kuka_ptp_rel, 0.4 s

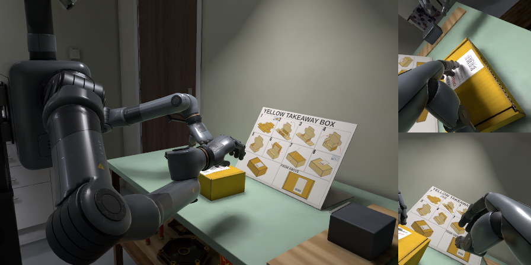R joints -23 61 -15 129 -59 -26 116, 499 -223 971, 74 23 -63, 66 -3 75, 17, tips 17 30 123, 25 64 125, 6 64 125, -14 64 121. L joints 45 32 -39 98 69 -78 -37, 570 19 889, 11 8 -99, -1 100 8, 96, tips 17 36 107, 32 -134 106, 6 -132 118, -21 -135 106. Torso joints 631. Base. Camera -109 -876 1261, 58 78 -23, 80 -60 2

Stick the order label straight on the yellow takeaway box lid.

R: PTP_REL {A1 0.06, A2 -0.13, A3 0.11, A4 -0.32, A5 -0.11, A6 0.30, A7 0.23}
R: GRIP(17.3)
L: PTP_REL {A1 -0.45, A2 0.42, A3 -0.32, A4 0.44, A5 1.65, A6 -2.88, A7 1.50}
L: SET_middle({middle_x 0.0, middle_y -9.6, middle_z -7.1})
